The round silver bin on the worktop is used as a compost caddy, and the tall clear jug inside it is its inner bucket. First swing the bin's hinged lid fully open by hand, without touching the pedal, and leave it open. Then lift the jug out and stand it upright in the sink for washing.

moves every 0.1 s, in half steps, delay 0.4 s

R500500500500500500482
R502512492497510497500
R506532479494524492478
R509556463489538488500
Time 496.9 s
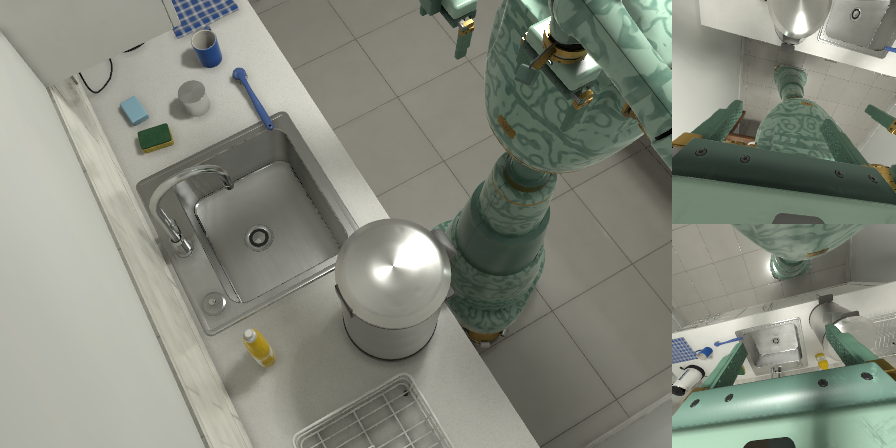C565 R530745457500600500548500413110e496710517 L564719399500600501451499587110e608691348

R510572451486550485481
R512580445484556483500
R513582443482558482482 L502498501
R513582443482560482500
R511580443483560480482
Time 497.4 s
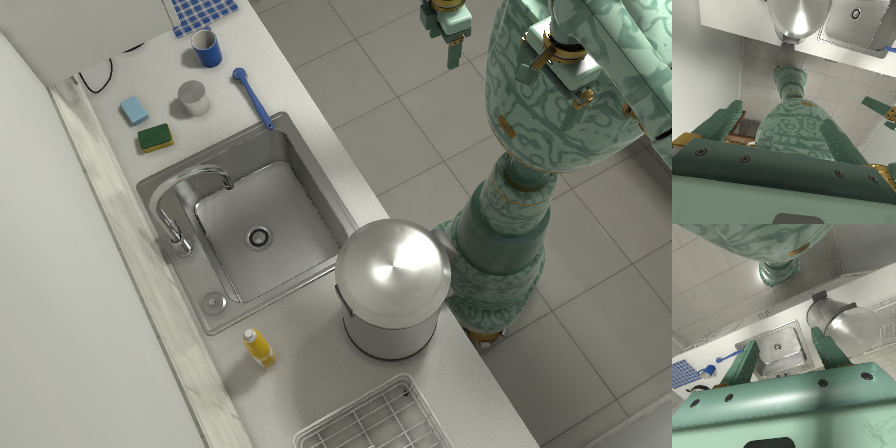C565 R532756449507599492524491403055e492720513 L563719398500600501451499587110e608691348

R510580445483560480500
R508580444482558482481
R508580444484556476500e511600491
R513582443486554469500
R512582445488552463500
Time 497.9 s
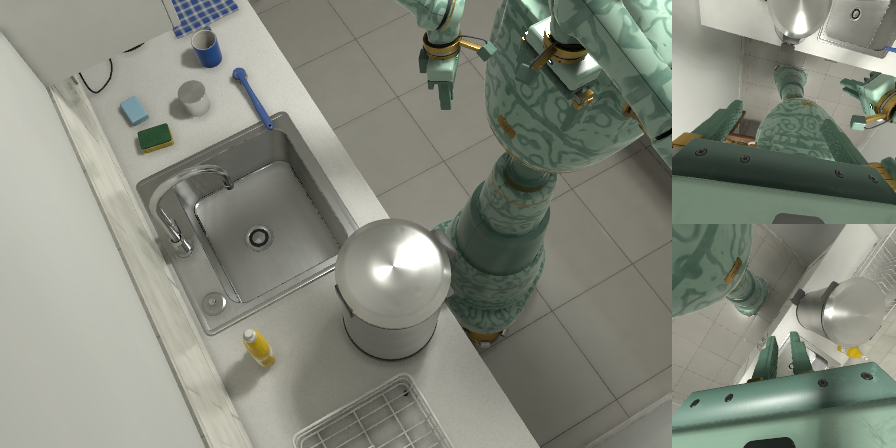C565 R534778434513595472467477408019e489743508 L564719399500600501451499587110e608691348

R510580445490550462500
R510580445490550462500
R510580445490550464500
R508578444490552464500
R508578444488552463500
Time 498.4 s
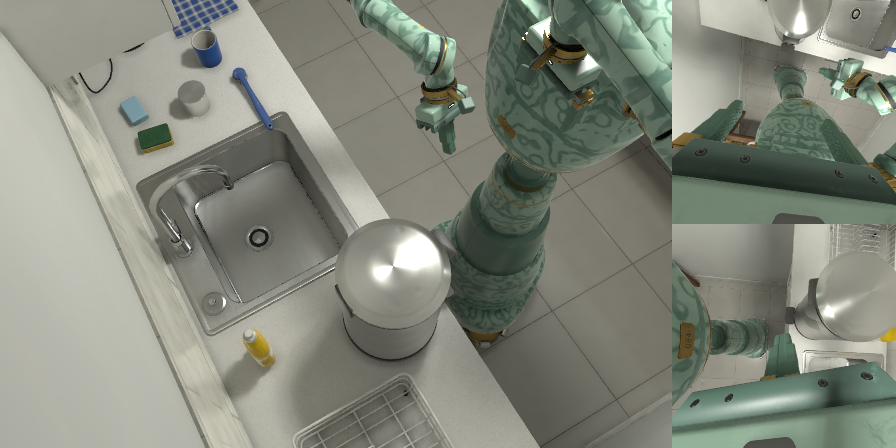C565 R536800419521586454422486439000e495770507 L564719398500600501451499587110e608690348

R508568452491544468500
R504552466493532475500
R500532479496520486500
R500512492497510495500
hold
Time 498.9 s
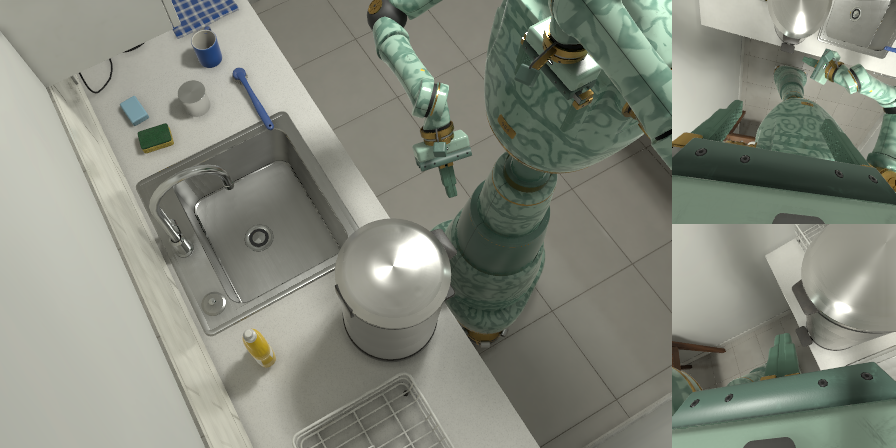C565 R538820404523574436403512479000e510794508 L564719398500600501451499587110e608690348

R499500502
hold
R499518498
R497544491
R494562484
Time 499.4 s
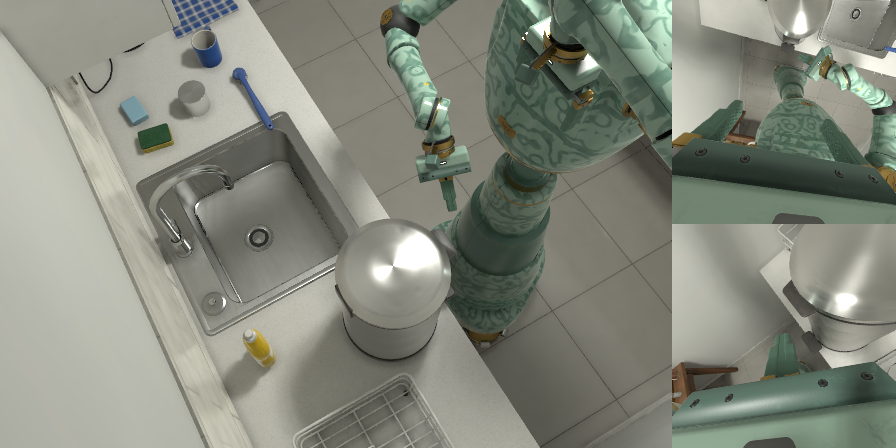C565 R538824401522571433402518488000e514799508 L564719398500600501451499587110e608690348

R490568476
R488554469
R487528461
R487500461
R489476466
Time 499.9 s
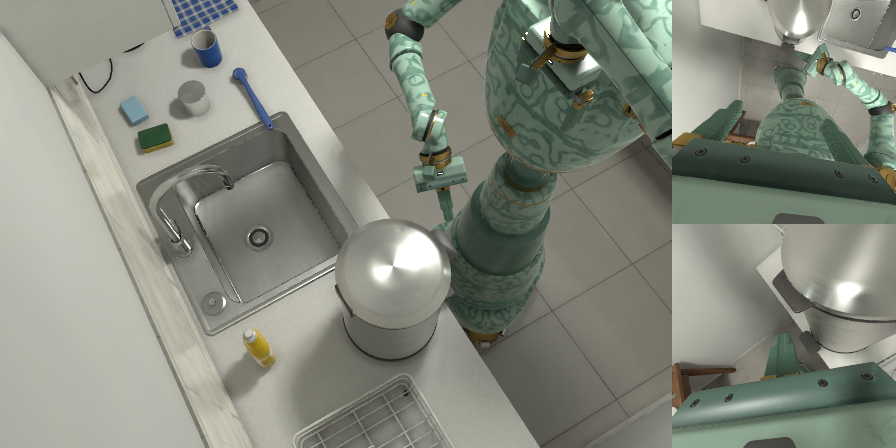C565 R537836398522571433402519488000e518802506 L564719399500600501451499587110e608690348

R492448479
R494418492
R490398493
R484394489
R479396486
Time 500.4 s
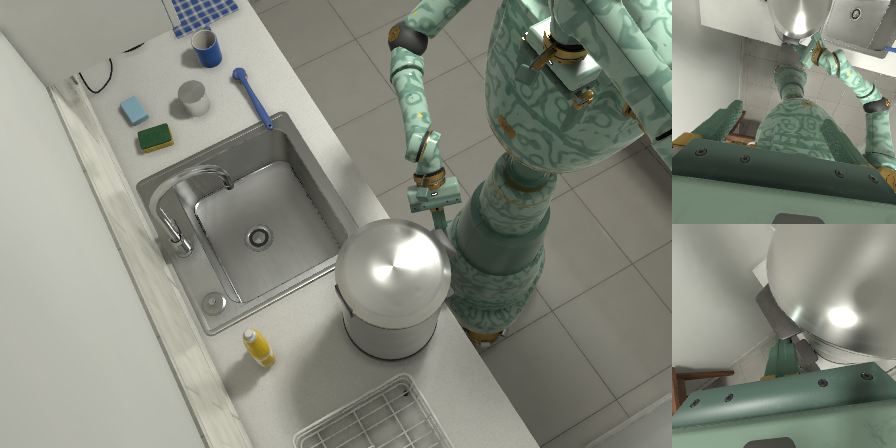C565 R534835389522571433403519488000e517800498 L564719398500600501451499587110e608690348

R472398481e469452470
R464402475498504508500
R457404469493510517500
R453406463491516522500 L502500501
R446410457491518524500
